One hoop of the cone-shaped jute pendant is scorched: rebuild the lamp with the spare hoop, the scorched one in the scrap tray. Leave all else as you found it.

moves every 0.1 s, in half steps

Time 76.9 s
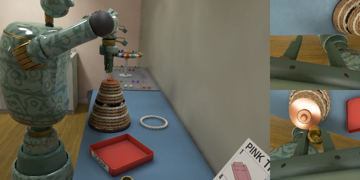C518 R468575539500600501551501414028e467512467 L463563610500600499484499401058e419519666

R486512417498598500500e493518424 L502504464
R486520423500600500500 L506510441
R489524429500600500500 L508514421
R490530435500600502500 L509516409
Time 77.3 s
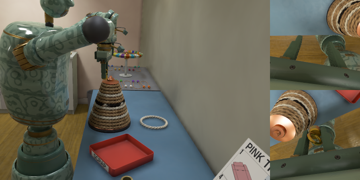C518 R465578524501600500487500401028e465517450 L464565600500600500484500401058e428514660

R490538443500600500500 L509516405
R491546451500602500500 L508516403
R492550457502600500500 L509516405
R492556463502600500500 L511516404
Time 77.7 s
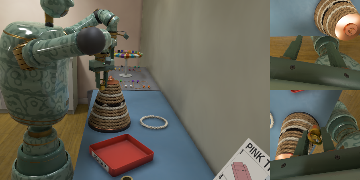C518 R463589511500600500416500446028e463526439 L467569577500600500484500401058e443508644

R493564469500602500500 L511516404
R496572476500602500500 L509516407
R498576482502600500500 L507514413
R497584488502600500500 L505510431
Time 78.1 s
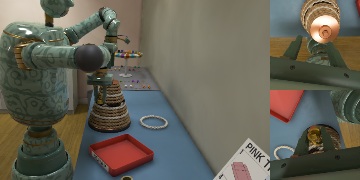C518 R462605505499600500402500520028e463539434 L469572557500600501484500401058e454505626

R497590494500600498500 L504506455
R500592498500600498500 L502504480
R500596502502602500500
R500596502502600500500 L500498500
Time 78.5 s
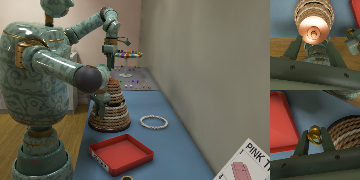C518 R462626504499600500444500583028e462558433 L470574551500600500484500401058e456505620

R500594500502598500500
R500588502502592498500
R502576502500578498500
R502552500500546500500
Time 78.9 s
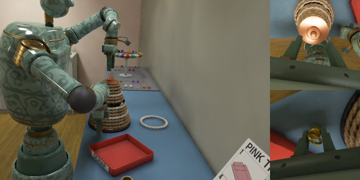C518 R462646504499600500509500600028e457575434 L470573551500600500484500401058e456505620

R500530500500516500500
R498512500
hold
hold
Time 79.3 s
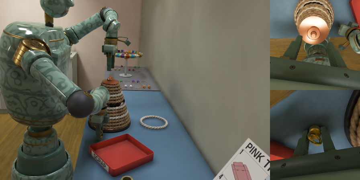C518 R462650504499600500516500599028e456578434 L470573551500600500484500401058e456505620

hold
hold
hold
R502498502
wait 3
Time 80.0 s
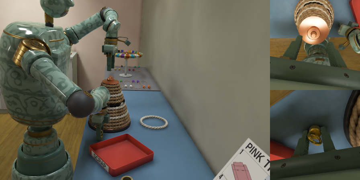C518 R462650504499600500516500599028e456578434 L470573551500600500484500401058e456505620

R500500500500502500532 L498512502
L498526504
L500544504
R498494500 L500554504
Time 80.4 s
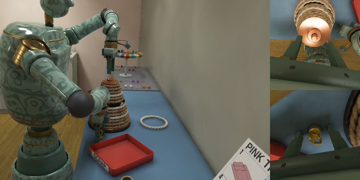C518 R462650504499600500517500599060e456578434 L470578551500600500484500401058e458508620

R498468500 L498546502
R498442500 L498530500500500500500
R498432498 L498516500
R500436498 L498504500
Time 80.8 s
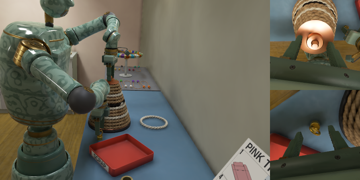C518 R462640504500600500517500599060e457573433 L470587552500600500484500401058e460513620

R500460500
hold
hold
L500498500500500500493
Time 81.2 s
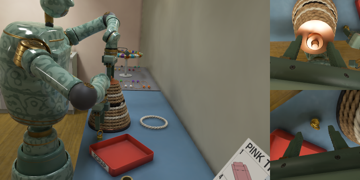C518 R462635504499600500517500599060e458570433 L470587552500600500484500401058e460513620

hold
hold
L498500500500500500493
hold
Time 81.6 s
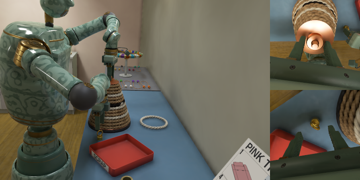C518 R462635504499600500517500599060e458570433 L470587552500600500484500401044e460513620

L498500500500500500493
hold
L500498500500500500493
hold
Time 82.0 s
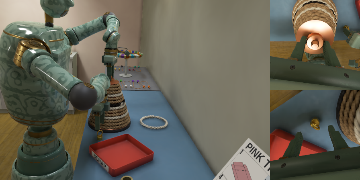C518 R462635504499600500517500599060e458570433 L470587552500600500484500401039e460513620

hold
hold
hold
L498482500
L498460500
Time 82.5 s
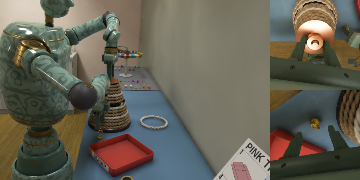C518 R462635504499600500517500599060e458570433 L470584552500600500484500401039e460512620

L498440500
L498432504
L498436518
L496448537
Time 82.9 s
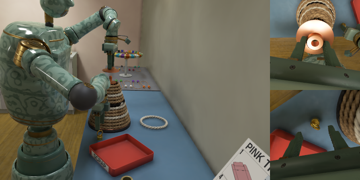C518 R462635504499600500517500599060e458570433 L470570554500600500484500401039e454504623

R498498500 L492470565
L491490587
L490504599
L488512604
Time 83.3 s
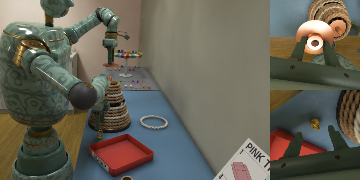C518 R462635504499600500517500599060e458570433 L468569574500600499484499401039e446506639

L488522602
L490534598
L491548593
L490560585
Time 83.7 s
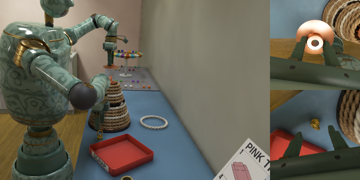C518 R462635504499600500517500599060e458570433 L466576592500600499484499401039e434517657

L491572573
L494584561
L497592547
L495596535
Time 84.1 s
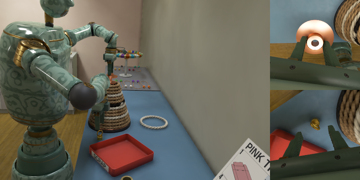C518 R462635504499600500517500599060e458570433 L464594606499600499484499401039e426531667

L496598522
L497602512
L500602504
L500602500500500498500
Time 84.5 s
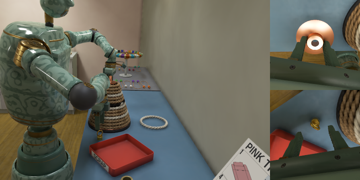C518 R462635504499600500517500599060e458570433 L464617610499600500484500401039e427542668

L500602500
L500602498
L500594498
L500580498
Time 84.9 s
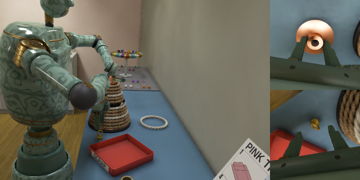C518 R462635504499600500517500599060e458570433 L464641610499600500484500401039e432551665

L500556498
L500532498
L498514498
hold
